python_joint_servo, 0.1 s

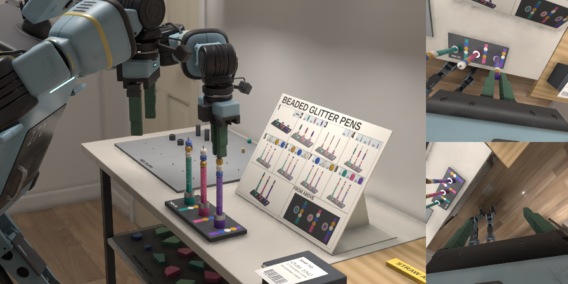R joints 142 57 -86 110 -67 109 -123, 424 -288 1134, 0 0 -100, 0 -100 0, 110. L joints 128 -3 -95 63 101 -91 101, 546 -62 1004, 3 1 -100, 58 -82 1, 12. Torso joints 408. Base. Camera 688 -1443 1454, -11 95 -30, 99 11 0
right.servo_j([2.482, 1.001, -1.495, 1.927, -1.169, 1.897, -2.139])
right.gripper.move(0.110)
left.servo_j([2.232, -0.057, -1.652, 1.096, 1.760, -1.580, 1.761])
left.gripper.move(0.012)
torso.move(0.408)
base.move(0.000, 0.000, 0.000)

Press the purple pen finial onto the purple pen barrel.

right.servo_j([2.481, 0.999, -1.495, 1.923, -1.170, 1.897, -2.141])
left.servo_j([2.214, -0.057, -1.658, 1.098, 1.748, -1.567, 1.762])
left.gripper.move(0.000)
